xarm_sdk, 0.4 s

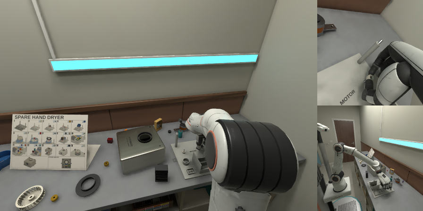R 558 -284 34, 1 -4 -100, 40 -91 4, 4, tips 24 47 155, 25 83 157, 9 62 96, -14 59 85, -31 57 77. Base. Camera 30 134 649, 86 -21 -47, -24 -97 0
arm.set_servo_cartesian([557.5, -284.3, 33.6, 177.8, 0.7, 23.8])
arm.set_gripper_position(23)
arm.move_thumb(24.1, 47.5, 154.5)
arm.move_index(25.5, 82.6, 156.8)
arm.move_middle(9.3, 62.2, 95.6)
arm.move_ring(-14.4, 59.2, 85.1)
arm.move_little(-30.7, 57.1, 77.1)
base.move(0.0, 0.0, 0.0)

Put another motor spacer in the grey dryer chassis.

arm.set_servo_cartesian([556.9, -284.0, 16.1, 177.7, 0.6, 23.8])
arm.set_gripper_position(2)
arm.move_thumb(23.9, 49.8, 153.7)
arm.move_index(25.7, 80.1, 155.7)
arm.move_middle(9.3, 62.3, 96.0)
arm.move_ring(-14.6, 59.0, 84.5)
arm.move_little(-30.1, 57.2, 77.2)
base.move(0.1, 0.1, 0.0)
